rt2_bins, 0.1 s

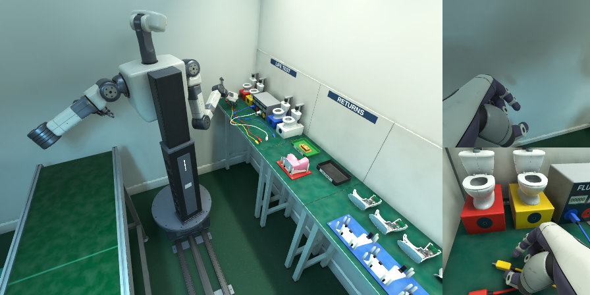R 196 -657 29, 43 -38 -82, -66 -75 0, 12, tips 15 28 124, 15 66 125, 6 44 72, -10 41 65, -22 39 58. L 400 202 125, -10 -57 -82, -98 17 0, 12, tips 15 -28 124, 15 -65 125, 6 -44 74, -10 -40 66, -22 -39 59. Base. Camera -1088 403 894, 63 -46 -63, -60 -80 -2

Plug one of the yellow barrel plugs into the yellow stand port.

0 125 131 132 128 128 128 222 128 128 128 128 128 128 128 128 128 128 127 129 129 128 129 128 128 128 128 128 128 224 128 128 128 128 128 128 128 128 128 128 128 128 128 128 128 128 128 128
